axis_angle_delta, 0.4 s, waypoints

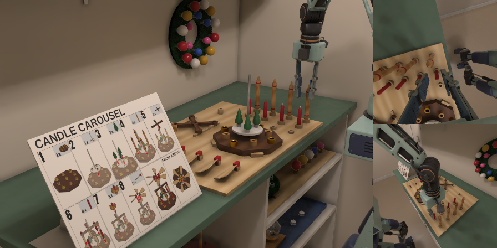R 380 -224 137, 1 1 -100, -100 0 -1, 35. Base. Camera -272 1395 649, 55 -76 -35, -81 -59 0

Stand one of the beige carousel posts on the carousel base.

position: 0.1 -2.9 -0.1; rotation: -0.91 0.04 -0.40 0.2
base: 0.0 0.0 0.0
